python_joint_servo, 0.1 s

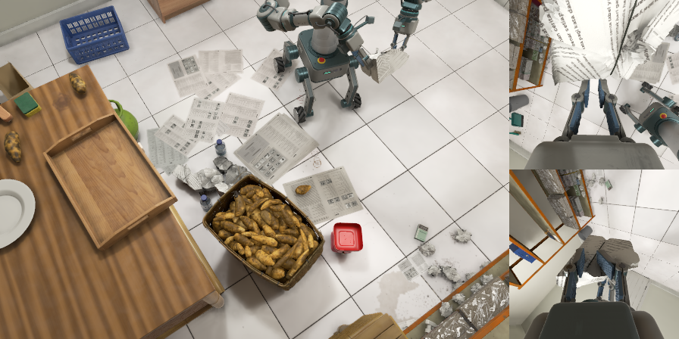R joints 84 45 -48 91 83 -76 117, 653 -195 1025, 50 50 -70, -80 -4 -60, 32. L joints 99 11 -70 82 -111 88 9, 620 -45 992, 42 -23 -88, -79 -56 -24, 15. Torso joints 238. Base. Camera 1413 -836 2075, -40 11 -91, 28 96 -1
right.servo_j([1.466, 0.778, -0.830, 1.588, 1.443, -1.333, 2.048])
right.gripper.move(0.032)
left.servo_j([1.731, 0.193, -1.218, 1.425, -1.945, 1.542, 0.160])
left.gripper.move(0.015)
torso.move(0.238)
base.move(0.000, 0.000, 0.000)

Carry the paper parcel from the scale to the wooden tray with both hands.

right.servo_j([1.462, 0.774, -0.829, 1.589, 1.453, -1.329, 2.042])
left.servo_j([1.732, 0.182, -1.217, 1.422, -1.945, 1.533, 0.155])
left.gripper.move(0.014)
base.move(0.000, -0.023, -0.002)
